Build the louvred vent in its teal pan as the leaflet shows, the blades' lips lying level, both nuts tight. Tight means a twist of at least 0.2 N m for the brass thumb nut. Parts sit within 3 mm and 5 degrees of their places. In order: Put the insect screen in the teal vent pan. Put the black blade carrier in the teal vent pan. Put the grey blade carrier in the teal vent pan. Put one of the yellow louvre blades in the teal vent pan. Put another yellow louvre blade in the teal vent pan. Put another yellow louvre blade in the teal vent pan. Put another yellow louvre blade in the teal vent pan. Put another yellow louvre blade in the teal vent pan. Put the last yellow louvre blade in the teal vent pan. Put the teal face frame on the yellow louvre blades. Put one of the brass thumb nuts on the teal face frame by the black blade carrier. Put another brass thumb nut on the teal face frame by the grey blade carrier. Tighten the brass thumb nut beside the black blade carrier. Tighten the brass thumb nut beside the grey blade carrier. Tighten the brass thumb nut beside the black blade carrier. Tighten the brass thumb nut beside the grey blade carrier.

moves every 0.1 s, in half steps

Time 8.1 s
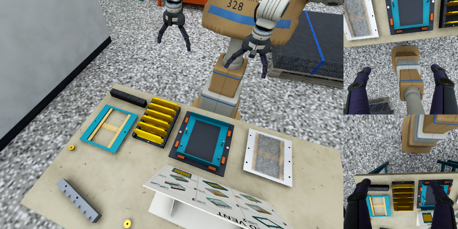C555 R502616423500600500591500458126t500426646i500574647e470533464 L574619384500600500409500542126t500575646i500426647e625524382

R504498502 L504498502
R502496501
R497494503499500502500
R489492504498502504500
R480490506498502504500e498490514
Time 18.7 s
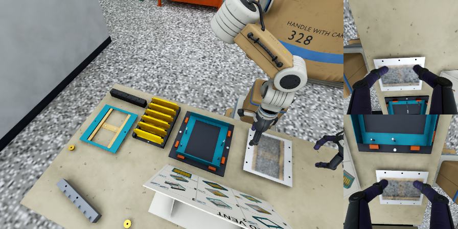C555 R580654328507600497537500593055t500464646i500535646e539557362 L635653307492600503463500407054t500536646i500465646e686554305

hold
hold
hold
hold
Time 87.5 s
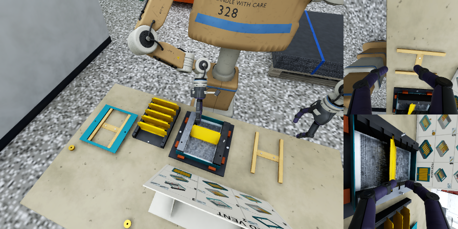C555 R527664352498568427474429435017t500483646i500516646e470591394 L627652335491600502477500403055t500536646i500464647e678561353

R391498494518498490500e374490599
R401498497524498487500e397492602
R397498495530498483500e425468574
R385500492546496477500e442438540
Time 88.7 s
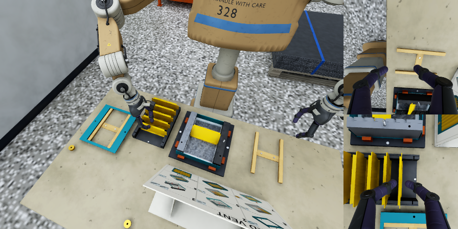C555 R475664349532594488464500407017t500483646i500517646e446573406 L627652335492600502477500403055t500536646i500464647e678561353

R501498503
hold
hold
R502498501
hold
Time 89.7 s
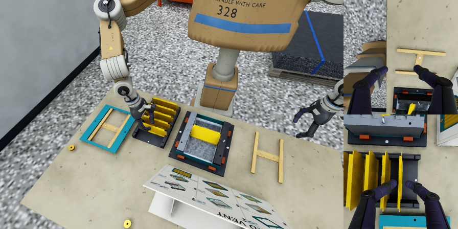C555 R475669349532594488464501407017t500483646i500517646e448575405 L627652335492600502477500403055t500536646i500464647e678561353

R499534502497500501500
R501520503
hold
R501498503
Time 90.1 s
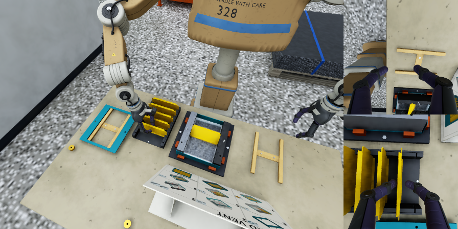C555 R475673349532594487464500407017t500483646i500517646e449578404 L627652335492600502477500403055t500536646i500464647e678561353

Rt500506500i500496501
hold
Rt500506500i500495500
Rt500506500i500494500
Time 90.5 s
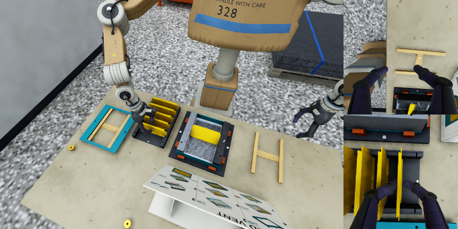C555 R475674348532594487464500407006t500490646i500513647e449578404 L627652335492600502477500403055t500536646i500464647e678561353

Rt500506500i500494500
Ri500494500
Rt500502499
Rt500510495i500486493
Rt500521487i500471481
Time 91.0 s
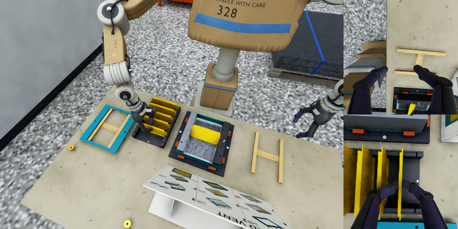C555 R475674349532594487464500407000t500493646i500507647e449578405 L627652335492600502477500403055t500536646i500464647e678561353

Rt500531479i500459468
Rt500531479i500460468
R501492503
R501474503
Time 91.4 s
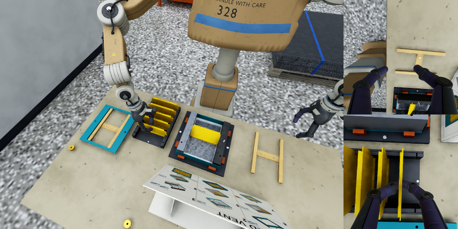C555 R475673349532594487464500407000t500495645i500506646e449578405 L627652335492600502477500403055t500536646i500464647e678561353

R501454503
R506430505
R519420506e484458506
R554440516497500501500e489474506
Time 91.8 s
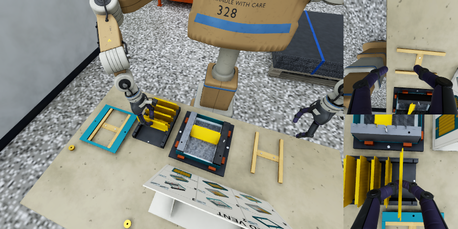C555 R478659349531594486463499407000t500495645i500506646e445571407 L627652335492600502477500403055t500536646i500464647e678561353

R592474524495500502500e499500502
R612494529492500503500e511516490
R618502531489500506500e519522482
R618504531481500509500e526528477
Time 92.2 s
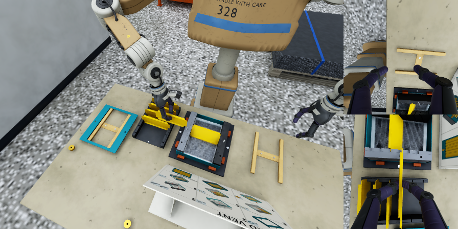C555 R501659355527594479464490407000t500495645i500506646e446573406 L627652335492600502477500403055t500536646i500464647e678560353

R620508535473500512500e539536467
R619508534461502518500
R616508535453502522500
R601506530453502522500e602596465
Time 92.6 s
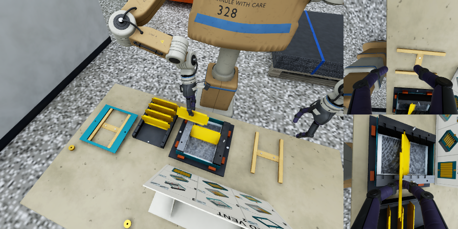C555 R526661361514587453466460415000t500495645i500506646e458583398 L627652335492600502477500403055t500536646i500464647e678561353

R585504525453500521500e609636516
R577504524456502520500e608638542
R574506525455504521500e608586523
R573510522455502521500e611536489
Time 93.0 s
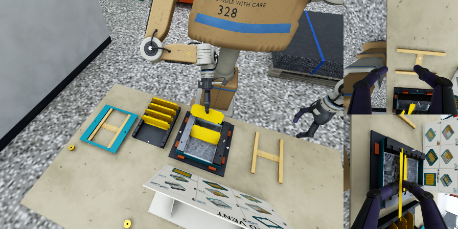C555 R543662365503569428473431433000t500495645i500506646e481608402 L627652336491600502477500403055t500536646i500464647e678561353

R542516504468500516500e578488459
R512520488485500509500e540460450
R492514488e512466468
Re503486488
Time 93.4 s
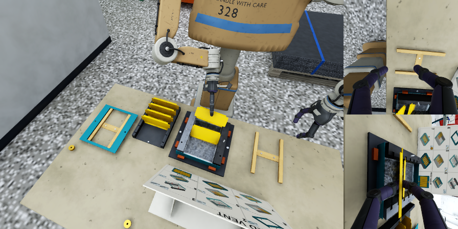C555 R546665363499561421477423441000t500495645i500506646e492604394 L627652335491600502477500403055t500536646i500464647e677561353

R497500503
hold
hold
hold
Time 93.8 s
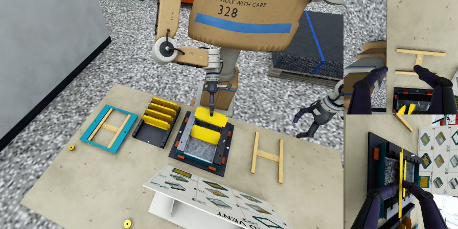C555 R546665363499561421477423440000t500495645i500506646e492604394 L627652335491600502477500403055t500536646i500464647e678561353

hold
R497496503
R495496502
hold
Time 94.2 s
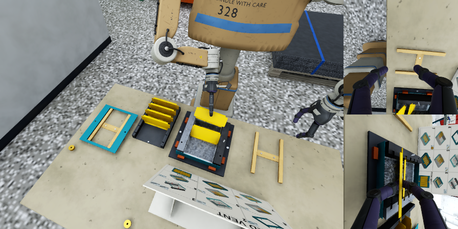C555 R545665363499561421477423440000t500495645i500506646e492603394 L627652335491600502477500403055t500536646i500464647e678561353

hold
hold
R499500502
R498504499
R497504497
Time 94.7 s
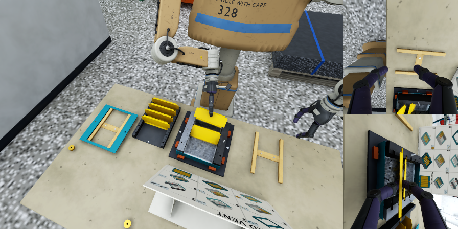C555 R545666362499561421477423440000t500495645i500506646e492602393 L627652335491600502477500403055t500536646i500464647e678561353

R495504496
R495506496
R498506495
R498504495
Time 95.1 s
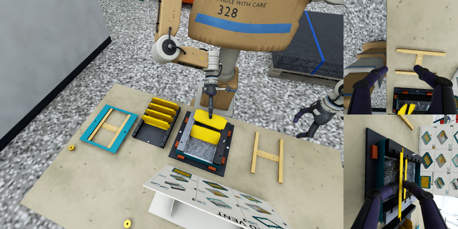C555 R545668360499561421477423441000t500495645i500506646e493600391 L627652335491600502477500403055t500536646i500464647e678561353

R498504495
R496504494
R495504496498498499500
R495504498499496497500t500529481i500459468
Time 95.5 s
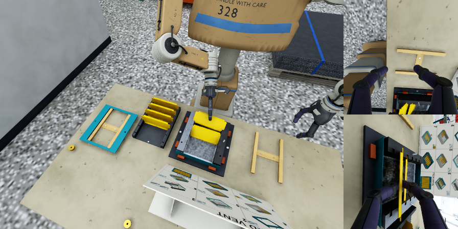C555 R544669359500561421477423441000t500495645i500506646e495597389 L627652335491600502477500403055t500536646i500464647e678561353

R494504495498494495500
R492504494498494495500
R494504495500496496500
R493506497499498497500
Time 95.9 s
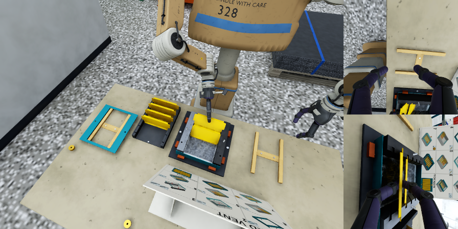C555 R543671357504560420476423441000t500495645i500506646e497590384 L627652335491600502477500403055t500536646i500464647e678561353

R494506495
R495506496
R496504494
R497502497
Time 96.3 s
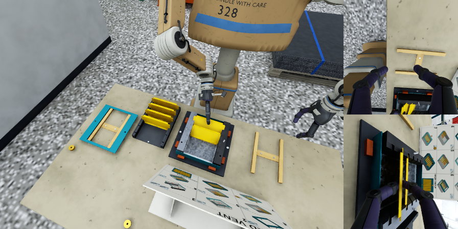C555 R543672356505559420477423441000t500495645i500506646e499589383 L627652335491600502477500403055t500536646i500464647e678561353

R498500499
hold
hold
R499494506t500523486i500467477
R500492509t500508496i500487494
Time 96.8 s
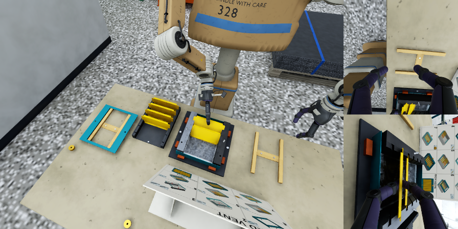C555 R543672356505560420477423441000t500495645i500506646e499589383 L627652335491600502477500403055t500536646i500464647e678561353

R502490510t500499500i500501500e487502501
R502490510t500497500i500503500
R501488512t500495500i500504500
R501482513t500490500i500509500
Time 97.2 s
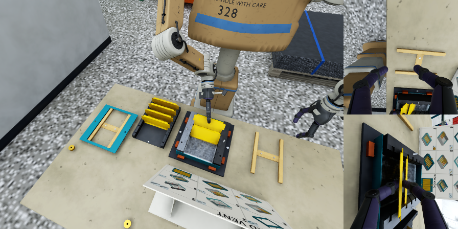C555 R543671357505560420477423441002t500491646i500510646e497590384 L627652335491600502477500403055t500536646i500464647e678561353

R491466516503500499500t500491500i500508500
R476454513509500495500i500505500
R449466492530500487500t500499500e372468521
R424482468552498477500e325476561
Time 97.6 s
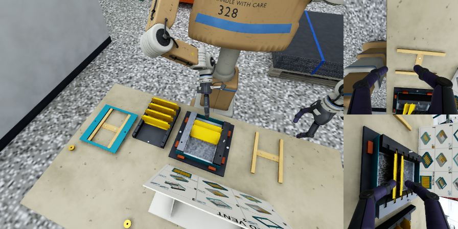C555 R538664359507568427474431433018t500482646i500516646e481586386 L627652335491600502477500403055t500536646i500464647e678561353

R405490453563498473500e342474573
R388496456566498475500
R380498470564500476500
R376496483558500478500
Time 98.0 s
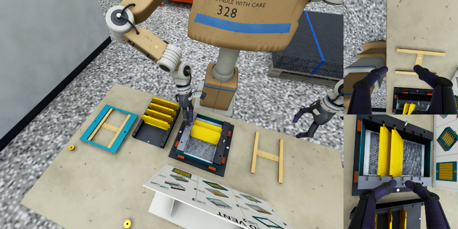C555 R517664351522590464465472410017t500483646i500517646e455578398 L627652335492600502477500403055t500536646i500464647e678561353

R377494506542500484500
R376496523527500488500e457470537
R384498533517500492500e460474541
R398500535511500496500
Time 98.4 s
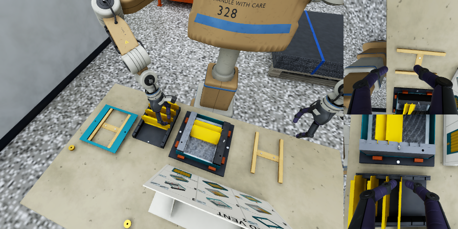C555 R491664354531594484464496407017t500483646i500517646e445571407 L627652335492600502477500403055t500536646i500464647e678561353

R421500528
R447500520504500500500
R471498511
hold
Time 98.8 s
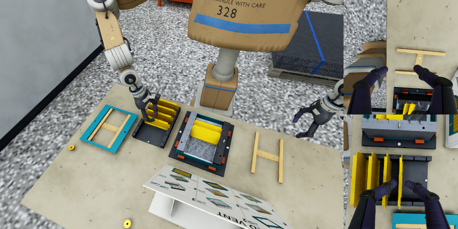C555 R479664358532594488464500407017t500483646i500517646e441570412 L627652335492600502477500403055t500536646i500464647e678561353

hold
hold
hold
hold
R504498502
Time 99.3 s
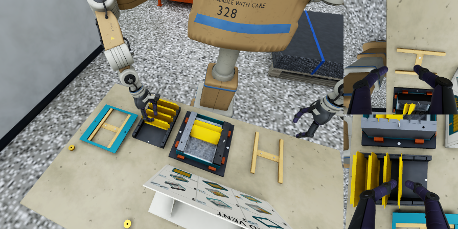C555 R479664358532594488464500407017t500483646i500517646e441570412 L627652335492600502477500403055t500536646i500464647e678561353

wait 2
R501496503
hold
R501498503
R501514503
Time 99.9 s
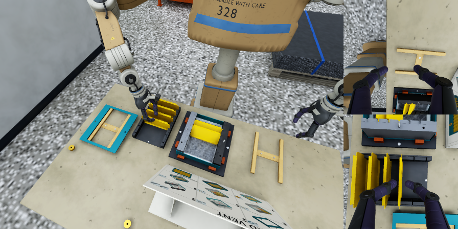C555 R479665358532594488464500407017t500483646i500517646e442570412 L627652335492600502477500403055t500536646i500464647e678561353

R502532501
R501540503
R501536503
R501522503
